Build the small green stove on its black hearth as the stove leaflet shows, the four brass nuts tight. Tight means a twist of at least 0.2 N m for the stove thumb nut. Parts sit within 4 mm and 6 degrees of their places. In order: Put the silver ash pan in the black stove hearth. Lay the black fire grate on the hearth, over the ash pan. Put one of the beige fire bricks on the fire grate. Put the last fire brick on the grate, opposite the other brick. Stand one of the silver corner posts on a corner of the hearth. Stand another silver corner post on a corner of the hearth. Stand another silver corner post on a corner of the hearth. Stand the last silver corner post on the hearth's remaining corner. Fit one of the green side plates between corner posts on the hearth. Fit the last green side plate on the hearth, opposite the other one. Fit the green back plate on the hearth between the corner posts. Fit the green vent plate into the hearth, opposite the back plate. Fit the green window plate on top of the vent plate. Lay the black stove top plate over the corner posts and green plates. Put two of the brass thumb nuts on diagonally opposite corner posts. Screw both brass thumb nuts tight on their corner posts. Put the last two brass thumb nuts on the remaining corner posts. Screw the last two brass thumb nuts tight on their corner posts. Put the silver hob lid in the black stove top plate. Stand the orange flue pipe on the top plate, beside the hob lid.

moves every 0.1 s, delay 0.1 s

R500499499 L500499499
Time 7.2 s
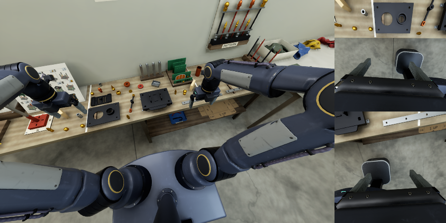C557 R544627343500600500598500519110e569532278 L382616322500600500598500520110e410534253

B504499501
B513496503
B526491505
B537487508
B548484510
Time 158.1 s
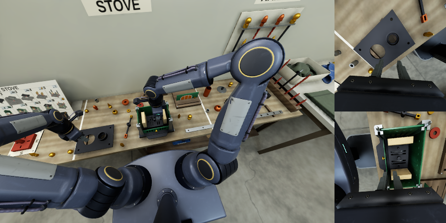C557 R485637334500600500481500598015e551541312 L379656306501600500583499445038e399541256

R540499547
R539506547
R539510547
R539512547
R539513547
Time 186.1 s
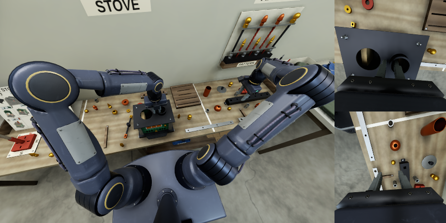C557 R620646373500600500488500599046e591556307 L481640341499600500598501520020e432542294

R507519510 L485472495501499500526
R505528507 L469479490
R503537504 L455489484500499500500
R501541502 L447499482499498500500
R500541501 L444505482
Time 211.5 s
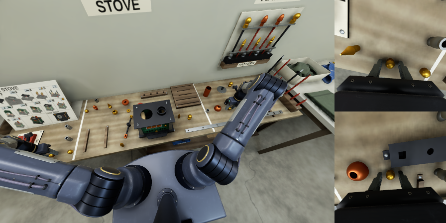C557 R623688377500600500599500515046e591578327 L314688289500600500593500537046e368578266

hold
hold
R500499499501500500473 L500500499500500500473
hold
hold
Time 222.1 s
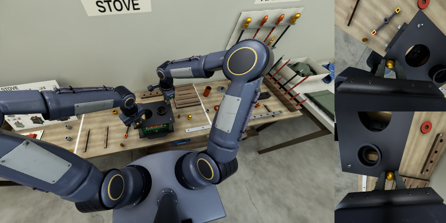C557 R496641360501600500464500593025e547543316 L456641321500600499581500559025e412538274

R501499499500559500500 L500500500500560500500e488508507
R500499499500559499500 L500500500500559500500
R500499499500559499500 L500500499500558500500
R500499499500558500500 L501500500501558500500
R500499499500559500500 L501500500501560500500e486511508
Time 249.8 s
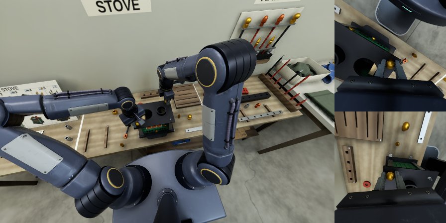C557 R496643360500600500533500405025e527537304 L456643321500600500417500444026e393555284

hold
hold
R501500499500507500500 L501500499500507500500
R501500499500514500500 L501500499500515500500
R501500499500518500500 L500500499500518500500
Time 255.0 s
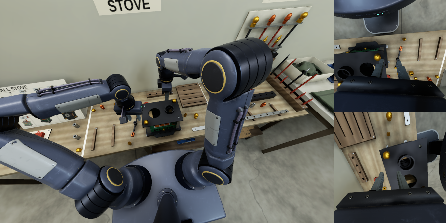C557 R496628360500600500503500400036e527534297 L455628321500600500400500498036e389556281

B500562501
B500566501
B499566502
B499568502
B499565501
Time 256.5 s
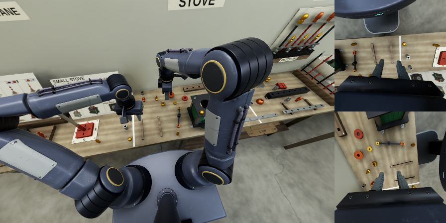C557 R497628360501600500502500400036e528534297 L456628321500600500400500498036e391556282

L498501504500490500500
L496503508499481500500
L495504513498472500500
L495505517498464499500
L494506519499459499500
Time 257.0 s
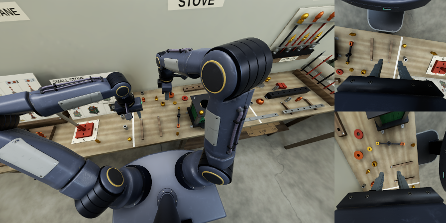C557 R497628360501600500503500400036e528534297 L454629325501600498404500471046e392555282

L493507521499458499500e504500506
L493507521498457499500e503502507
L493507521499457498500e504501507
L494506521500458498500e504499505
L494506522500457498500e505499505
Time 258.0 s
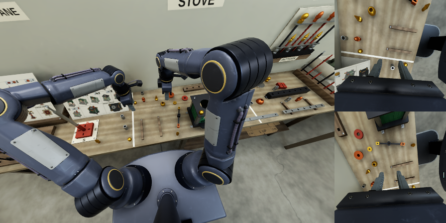C557 R497628360501600500503500400036e528534297 L446637349509600503532500405046e397553287

L493506523502457498500
L492506522502457499500e509500509
L491507522502457499500e510501511
L491507522503457499500e512500511
L491507522503457500500
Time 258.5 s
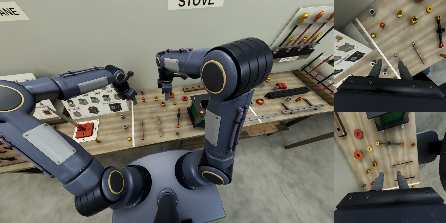C557 R497628360501600500503500400036e528534297 L441642363505599514594500467046e404552293

L491508521503457500500
L491509521503457500500
L491510521503456501500
L491512521502457501500
L491514520502457501500e519514524
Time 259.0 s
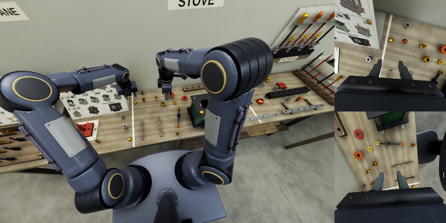C557 R497628360501600500503500400036e528534297 L437646374492598517592500539046e412553300

L490517519502457502500e519518525
L490520519502457502500
L491524518502458502500
L492529518501459503500
L493535515501465503500
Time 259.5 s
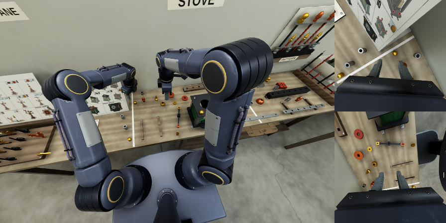C557 R497628360500600500503500400036e528534296 L431657385479597508535500594046e424563314

L494539511501472502500
L497538507501481501500
L498534503500490500500
L499524501500496500500
L500515500
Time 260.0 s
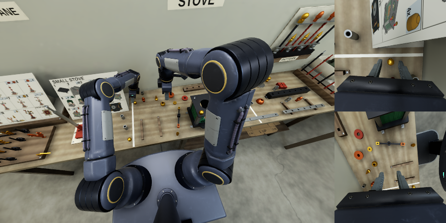C557 R497628359500600500503500400036e528534296 L429677391475597497490501600046e431582325

L500506499
L500501499501501500500
L500499499
hold
hold
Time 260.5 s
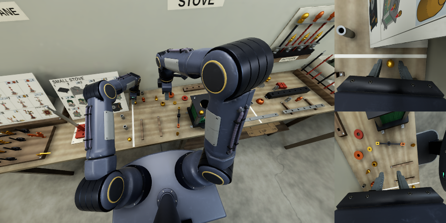C557 R497628359500600500503500400036e528534296 L429681391474597497490500599046e431584326

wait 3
L501500500
L502501500
L503503500
L503503500
L502503501
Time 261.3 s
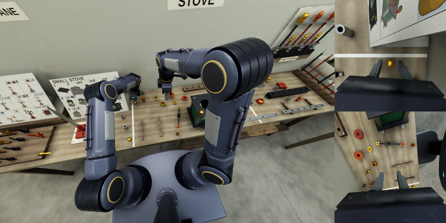C557 R497628360500600500503500400036e528534296 L429682391474597497490500599046e432585326

L501504501
L501505499e497507502
L500505499
L500504499
L501504499
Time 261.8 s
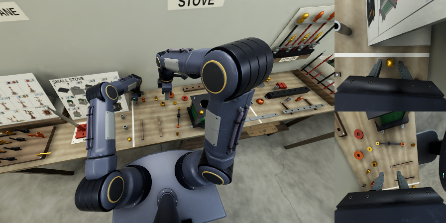C557 R497628360500600500503500400036e528534296 L430685392474597497490500599046e432588327

L501504499
L500504499
L500503499
L500502499
hold
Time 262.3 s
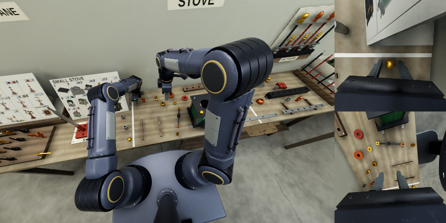C557 R497628359500600500503500400036e528534296 L430687392474597497490500599046e432589327

hold
L500499499500499500473
hold
L501499499500500500500
hold
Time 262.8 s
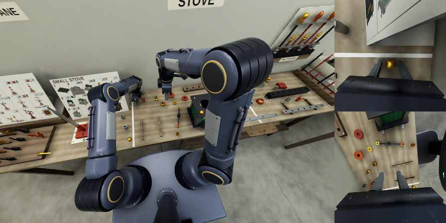C557 R497628360500600500503500400036e528534296 L430688391474597497489500599044e432589328

hold
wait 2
L500499500500500500492
hold
L500499499
hold
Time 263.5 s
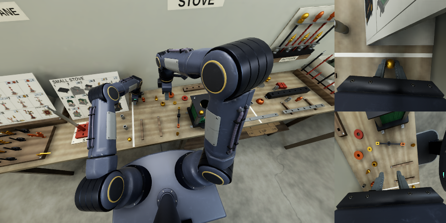C557 R497628359500600500503500400036e528534296 L430688392474597497489500599025e432590328

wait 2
L500491499
L500482499
L501470497
L501461495
L502455490
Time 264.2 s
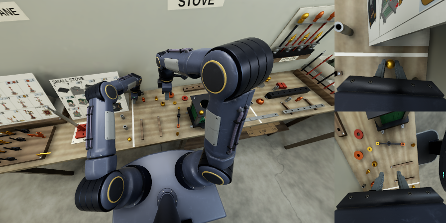C557 R497628359500600500503500400036e528534296 L430681391474597497489500599025e432585326

R499500498500500500510 L503456483
R495502495500498500500 L504458480
R488505490500495500500 L503462477
R476511482500491500500 L497469473e488471478
R466516474500487500500 L488475469500500499500
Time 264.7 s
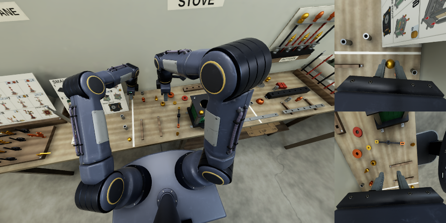C557 R493630357501600500508500400046e525534296 L431656381474597497489500599025e428562314

R458520468500483500500 L478483464500500497500
R455522466500482500500 L472489460500500496500
R454522465500482500500 L465494457500500496500
R454522465500482501500 L462497455500500496500
R453523465500482501500 L460500455500500496500
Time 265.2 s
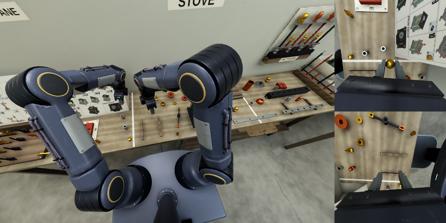C557 R472640342501600500536499407046e515536294 L419650363479598498490500599025e418550299

R453524465500482501500 L459502455500500496500
R455526466500482501500 L459502456500499496500
R458528467500483501500 L460502456500499496500
R463529472500485501500 L461502457500500496500
R469532476500487500500 L460502456500500496500
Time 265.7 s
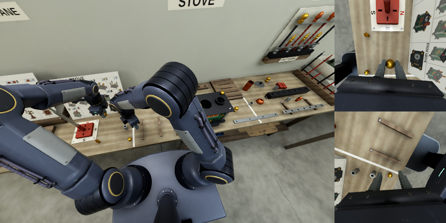C557 R445656322501600500567500425046e494547292 L395651337488599499489500599025e405542276

R475534481500490500500 L460502456500500496500
R482535485500493501500 L461502457500500496500
R488537489500495501500 L461502457500500496500
R493534494500497501500 L463502459500500496500
R498525498 L468501465500500497500
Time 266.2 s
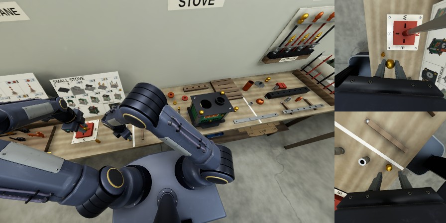C557 R434674314501600500577499436046e482558292 L375653316496600499489500599025e401541264

R500516499 L474500472500500498500e492502487
R501507499 L483500481
L490500487500500499500
L497499494
hold
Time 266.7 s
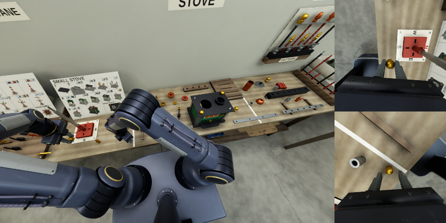C557 R433682313500600500578500437046e479563293 L362654302500600499489501599025e398542258

R501499500500499500500
L501499500
hold
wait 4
L502498499
hold
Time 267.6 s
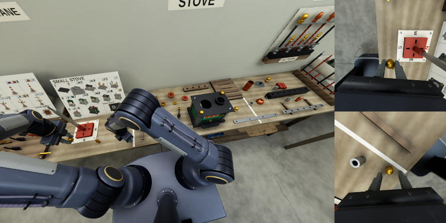C557 R433682314500600500578500438046e479563294 L362654303500600499489501599025e398542258

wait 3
R501500500
R501501501
R501503502500501500500
R501504502
R502504501
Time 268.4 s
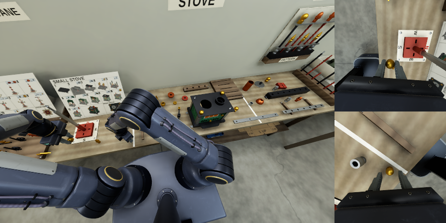C557 R433683314501600500578500437046e478564294 L362654302500600499489501599025e398541258

R502504501500500501500
R502504500
R501504499
R500505499
R500504500
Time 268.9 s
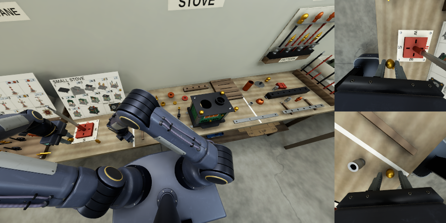C557 R433685315500600500578500437046e478565295 L362654302500600499489501599025e398541258

R501504500
R502504499
R501503499
R501502499
hold
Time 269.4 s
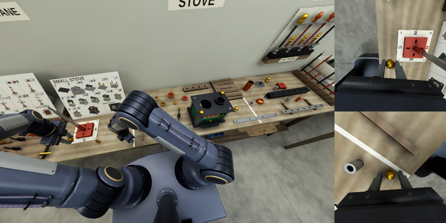C557 R433688315500600500578500437046e477567295 L362654302500600499489501599025e398541258

hold
R501499500500500500473
hold
hold
hold
hold
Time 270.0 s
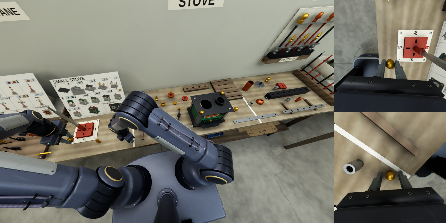C557 R433688315500600500578500437046e477567296 L362654302500600499489501599025e398541258

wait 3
R501499499500500500492
hold
hold
R501492500
R501482499
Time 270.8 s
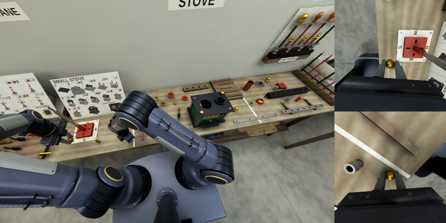C557 R433688315500600500578500437025e477567295 L362654302500600499489501599025e398541258

R501470497
R501460495
R503456488
R505457480
R507466470
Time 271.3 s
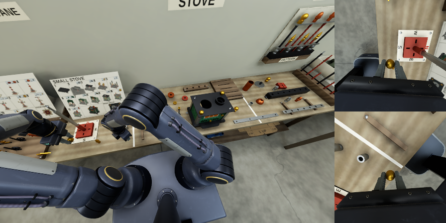C557 R434669311500600500578500437025e484556291 L362654302500600499489501599025e398541258

R509476462
R509485462
R508489466e509489482
R506493476e507493489 L501499500
R504495485e504497493
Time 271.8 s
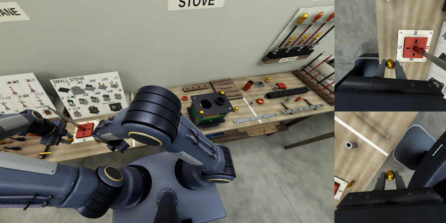C557 R438659293500600500578500437025e491545279 L362654303500600499489501599025e398541258

Re501499496
R501499497
hold
hold
R501499500
B500495500
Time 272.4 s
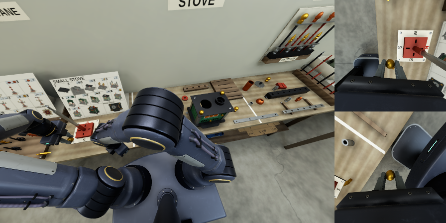C557 R438658290500600500578500437025e492544276 L362654303500600499489501599025e398542258

B500487500
B500477500
B500468499
B500460499
B500454499
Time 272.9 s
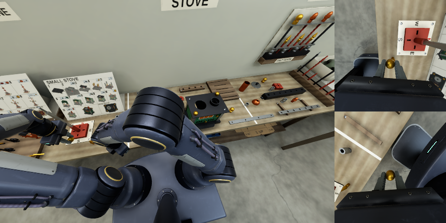C557 R439658291500600500578500437025e491544276 L362654303500600499489501599025e396541258

B500447499
B500441499
B500436499
B499434499
B499432498
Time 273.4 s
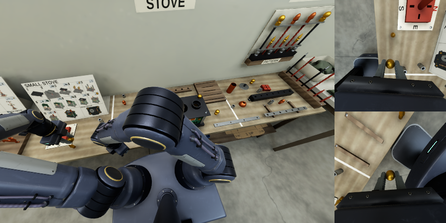C557 R438658290500600500578500437025e489544276 L362654303500600499489501599025e394541257

B500431498
B500433499
B500433499
B500436499
B500441499
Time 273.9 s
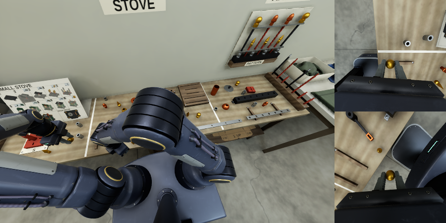C557 R438658290500600500578500437025e489544276 L362654303500600499489501599025e394542257

B500449499
B500455499
B500461499
R501499499501500500500 B500469499
B500479499
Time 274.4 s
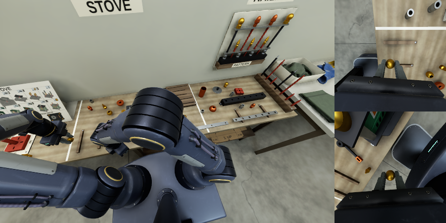C557 R438658290500600500578500437025e490544276 L361654303500600499489501599025e395542258

B500489500
hold
hold
hold
hold
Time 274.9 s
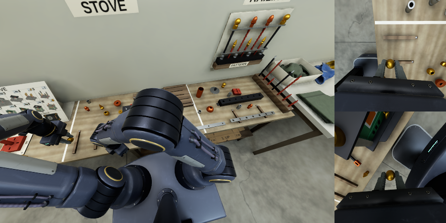C557 R438658290500600500578500437025e492544276 L362654303500600499489501599025e398542258

hold
hold
hold
R503498501500495500500 L505497502500503500500
R505496503500489500500 L510495505500508501500
R509492505500480500500 L517492510500515502500
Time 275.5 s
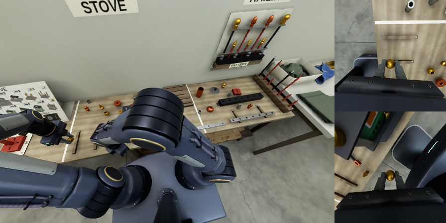C557 R438658291500600500579500439025e493544277 L362653303500600499491501600025e398541258

R512489508500472500500 L524488514500522503500
R515488511500464500500 L533484520501529503500
R518486512500458500500 L540482525501535503500
R518485513500456500500 L544480528502539504500
R518485513500456500500 L546479529503541504500
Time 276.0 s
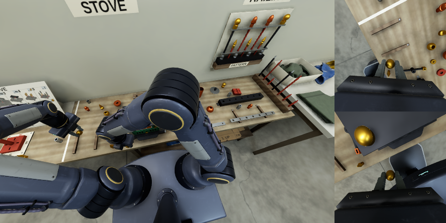C557 R445653296500600500600500492025e501540286 L377647313495600501536500593025e403538256

R518485512500456500500 L546479530503542503500
R518486512500455500500 L547480530503542503500
R518486513500456499500 L546480530504540502500
R519485513500456499500 L548479530505541501500
R518485513500455500500 L548479529505541500500
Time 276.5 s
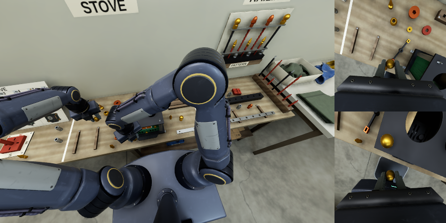C557 R454645303500600500573500569025e515537297 L401636329494599512591501541025e407536256

R518486513500456500500 L546480528505540500500
R518486512500457500500 L542482526504536499500
R518486512500456500500 L539484523504532499500e492506515
R518485513500455500500 L534488519504528499500
R518485513500455500500 L527493515503523499500
